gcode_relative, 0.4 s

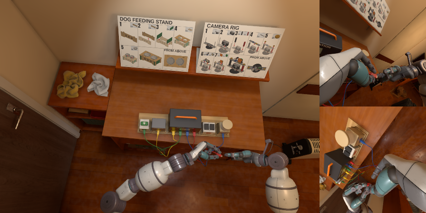R 940 -33 971, -28 95 -12, 15 -8 -99, 14, tips 21 34 153, 23 82 155, 9 54 93. L 921 30 966, 9 -95 -29, -99 -10 4, 0, tips 14 -48 152, 29 -72 156, 9 -56 78. Base. Camera 618 284 2181, 36 13 -93, 35 -94 1

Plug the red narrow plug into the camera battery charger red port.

T1 G91 G1 X-3.4 Y6.2 Z-1.2 A-0.2 B-2.2 C0.0 S13.5
